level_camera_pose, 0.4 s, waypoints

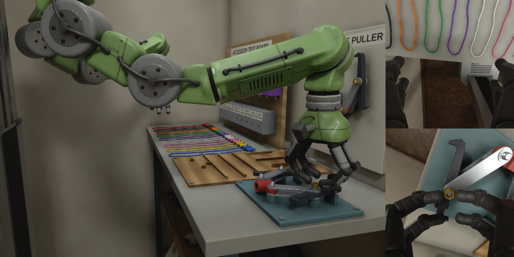R 249 215 551, 5 100 4, -67 0 75, 14, tips 18 -15 130, 18 15 131, -18 15 131, -18 -15 131. L -137 140 1199, 0 100 0, 31 0 -95, 126, tips 18 74 147, 18 -74 147, -18 -74 147, -18 74 147. Base. Camera 259, 0 18 98, 100 1 0
R562554388505600504433500575014t500500500i500500500m500500500r500500500 L466535550500600500531500405126t500500500i500500500m500500500r500500500 B500500500

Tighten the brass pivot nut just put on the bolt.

R558554389499600507401500486014i500501500r500500499
